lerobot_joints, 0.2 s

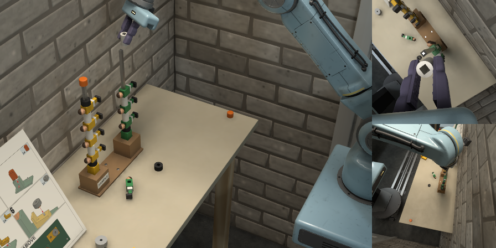R joints -1 40 -4 62 12 79 83, 721 85 367, 25 47 -85, 89 -46 0, 17. Torso joints 505. Camera -48 1195 1150, 37 -69 -62, -88 -47 1
{"j1.pos": -1.5, "j2.pos": 39.5, "j3.pos": -4.1, "j4.pos": 61.8, "j5.pos": 11.7, "j6.pos": 79.3, "j7.pos": 83.1, "grip.pos": 24, "t1.pos": 505.3}

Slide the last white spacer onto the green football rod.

{"j1.pos": -2.1, "j2.pos": 39.6, "j3.pos": -4.2, "j4.pos": 61.7, "j5.pos": 11.7, "j6.pos": 79.1, "j7.pos": 83.7, "grip.pos": 13, "t1.pos": 505.3}
